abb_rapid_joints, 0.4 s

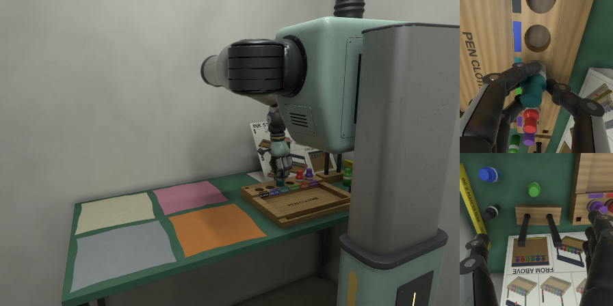R joints 124 72 -125 117 -84 8 41, 428 -408 221, 0 0 -100, -1 100 0, 126, tips 0 -75 145, 23 74 147, 0 74 147, -23 74 147. L joints 92 -5 -112 85 -65 6 0, 450 -98 88, -4 -5 -100, 100 -1 -4, 28, tips 0 20 144, 23 -3 146, 0 -26 147, -23 -2 146. Torso joints 784. Base. Camera -478 554 490, 88 -41 -26, -43 -90 -3
T_ROB_R: MoveAbsJ [123.8,72.5,-124.5,116.8,-83.8,7.7,41.1], vmax, fine, tool0;
T_ROB_R: g_MoveTo 126.1;
T_ROB_R: Set_thumb [0.0,-75.4,145.1];
T_ROB_R: Set_index [23.0,73.7,146.7];
T_ROB_R: Set_middle [0.0,73.7,146.7];
T_ROB_R: Set_ring [-23.0,73.7,146.7];
T_ROB_L: MoveAbsJ [92.1,-4.6,-112.1,85.2,-65.1,6.0,-0.4], vmax, fine, tool0;
T_ROB_L: g_MoveTo 27.7;
T_ROB_L: Set_thumb [0.0,19.8,143.9];
T_ROB_L: Set_index [23.0,-3.2,145.7];
T_ROB_L: Set_middle [0.0,-25.7,146.9];
T_ROB_L: Set_ring [-23.0,-2.0,145.6];
Set_torso [783.6];
Set_base [0.0,0.0,0.0];

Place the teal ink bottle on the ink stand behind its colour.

T_ROB_R: Set_thumb [0.0,-75.3,145.1];
T_ROB_R: Set_index [23.0,73.6,146.8];
T_ROB_R: Set_middle [0.0,73.6,146.8];
T_ROB_R: Set_ring [-23.0,73.6,146.8];
T_ROB_L: MoveAbsJ [91.1,-4.9,-112.8,84.4,-64.5,5.4,-0.9], vmax, fine, tool0;
T_ROB_L: g_MoveTo 13.2;
T_ROB_L: Set_thumb [0.0,7.5,138.9];
T_ROB_L: Set_index [23.0,-0.7,144.1];
T_ROB_L: Set_middle [0.0,-8.7,141.9];
T_ROB_L: Set_ring [-23.0,-0.2,144.6];
Set_base [-0.1,0.1,0.0];
